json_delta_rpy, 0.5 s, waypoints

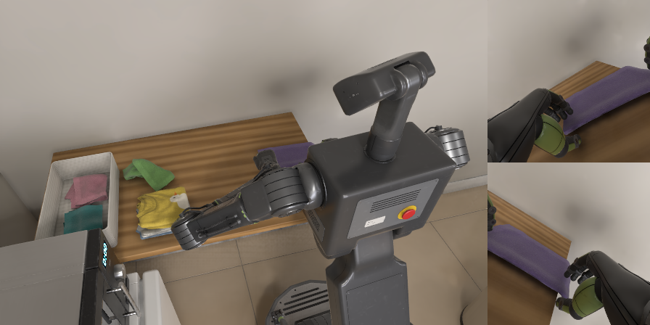R 387 -91 928, 38 12 -92, 93 -7 37, 39, tips 15 20 125, 21 73 126, 3 76 126, -14 76 123, -29 75 111. L 404 111 928, 36 -17 -92, -92 6 -38, 38, tips 15 -20 125, 21 -74 126, 4 -73 126, -13 -75 123, -29 -77 110. Base. Camera -444 442 1863, 68 -19 -71, -29 -95 -3

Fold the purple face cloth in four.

{"right": {"position": {"x": -9.1, "y": 0.1, "z": 4.8}, "rotation": {"roll": 0.3, "pitch": 5.6, "yaw": 0.0}, "grip": 0.54, "thumb": {"thumb_x": 0.1, "thumb_y": -7.6, "thumb_z": -0.4}, "index": {"index_x": 0.1, "index_y": 7.3, "index_z": -1.1}, "middle": {"middle_x": 0.2, "middle_y": 4.3, "middle_z": -0.7}, "ring": {"ring_x": 1.9, "ring_y": 4.8, "ring_z": -1.7}, "little": {"little_x": 1.8, "little_y": 7.3, "little_z": -1.1}}, "left": {"position": {"x": -9.6, "y": 0.6, "z": 4.5}, "rotation": {"roll": 0.2, "pitch": 6.0, "yaw": 0.0}, "grip": 0.55, "thumb": {"thumb_x": 0.1, "thumb_y": 7.8, "thumb_z": -0.5}, "index": {"index_x": 0.1, "index_y": -5.4, "index_z": -0.5}, "middle": {"middle_x": 0.0, "middle_y": -8.0, "middle_z": 0.0}, "ring": {"ring_x": 1.0, "ring_y": -6.1, "ring_z": -1.6}, "little": {"little_x": 1.2, "little_y": -5.5, "little_z": -1.4}}, "base": {"forward": -0.1, "left": 0.0, "turn_left": 0.0}}
